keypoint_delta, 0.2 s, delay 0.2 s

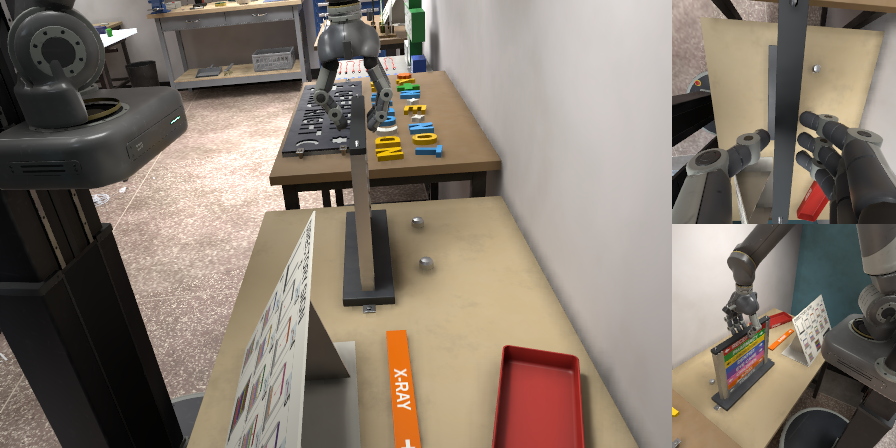R 11 306 979, 4 100 0, 100 -4 -4, 36, tips 0 -31 176, 30 29 178, 0 29 178, -30 29 178. Base. Camera 623, -5 48 88, 100 9 0

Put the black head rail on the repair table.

R500500500513499500487500501t500508499i500495499m500494499r500495499
